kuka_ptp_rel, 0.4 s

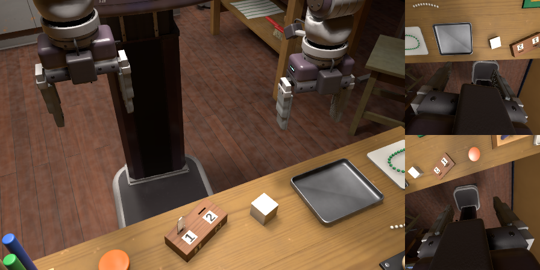R joints -7 21 25 97 0 37 5, 445 -144 287, -1 0 -100, 3 -100 0, 94. L joints 5 38 20 94 0 24 -11, 482 225 207, 6 1 -100, -10 -99 -1, 94. Torso joints 852. Camera 902 -109 637, -69 21 -69, 29 96 0

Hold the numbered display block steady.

R: PTP_REL {A1 -3.21, A2 7.06, A3 -0.84, A4 -6.64, A5 0.04, A6 0.38, A7 -2.77}
R: GRIP(84.3)
L: PTP_REL {A1 -4.95, A2 -1.14, A3 4.49, A4 3.74, A5 -1.12, A6 -14.36, A7 -6.86}
